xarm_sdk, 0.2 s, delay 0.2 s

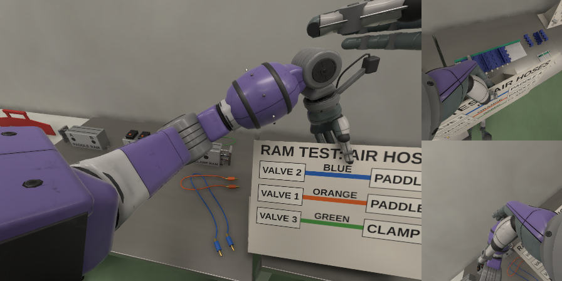R 355 102 573, 1 97 -23, 100 -2 -1, 96, tips 15 -12 123, 21 106 124, 4 106 125, -13 107 122. L 545 28 303, -30 -69 -66, -78 -22 59, 0, tips 16 -38 124, 21 -50 126, 5 -50 123, -13 -47 121. Base. Head 41 38. Camera 109 57 591, 60 52 -61, 66 -75 0
right.set_servo_cartesian([355.2, 101.8, 573.1, -178.6, -76.9, 87.7])
right.set_gripper_position(850)
right.move_thumb(15.0, -12.0, 123.1)
right.move_index(21.1, 105.6, 124.2)
right.move_middle(4.0, 106.3, 125.3)
right.move_ring(-12.5, 106.7, 121.6)
left.set_servo_cartesian([544.5, 28.0, 302.7, 138.4, -28.1, -51.5])
left.set_gripper_position(0)
left.move_thumb(15.6, -38.1, 123.6)
left.move_index(21.4, -50.5, 125.6)
left.move_middle(4.8, -49.5, 122.8)
left.move_ring(-12.7, -47.1, 120.9)
base.move(0.0, 0.0, 0.0)
head.move(41.2, 37.6)

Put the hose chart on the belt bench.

right.set_servo_cartesian([354.9, 101.6, 573.2, -178.7, -76.9, 87.9])
left.set_servo_cartesian([593.4, -18.3, 288.4, 139.8, -22.9, -54.8])
left.move_thumb(20.6, -78.3, 99.6)
left.move_index(17.5, -20.6, 107.6)
left.move_middle(4.7, -44.7, 120.4)
left.move_ring(-11.1, -41.1, 118.0)
base.move(0.0, 0.1, 0.0)
